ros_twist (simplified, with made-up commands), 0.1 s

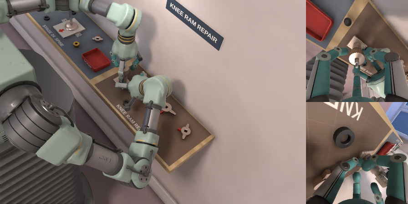R 480 -43 829, 9 68 -72, 8 72 69, 17, tips 0 11 140, 16 10 109, -16 9 109. L 480 -6 904, 0 0 -100, 94 -35 0, 51, tips 0 34 147, 29 -16 146, -30 -17 146. Base. Camera -84 -648 1814, 48 40 -79, 75 -65 12

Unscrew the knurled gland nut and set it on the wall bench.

right_twist: {linear: {x: 0.000, y: 0.000, z: 0.000}, angular: {x: 0.00, y: 0.00, z: 0.00}}
right_gripper: {position: 0.033}
right_thumb: {thumb_x: 0.000, thumb_y: 0.000, thumb_z: 0.000}
right_index: {index_x: 0.000, index_y: 0.000, index_z: 0.000}
right_middle: {middle_x: 0.000, middle_y: 0.000, middle_z: 0.000}
left_twist: {linear: {x: -0.005, y: 0.003, z: -0.004}, angular: {x: 0.01, y: 0.07, z: -2.12}}
left_gripper: {position: 0.051}
left_thumb: {thumb_x: 0.000, thumb_y: 0.000, thumb_z: 0.000}
left_index: {index_x: 0.000, index_y: 0.000, index_z: 0.000}
left_middle: {middle_x: 0.000, middle_y: 0.000, middle_z: 0.000}
cmd_vel: {linear: {x: 0.000, y: 0.000}, angular: {z: 0.00}}
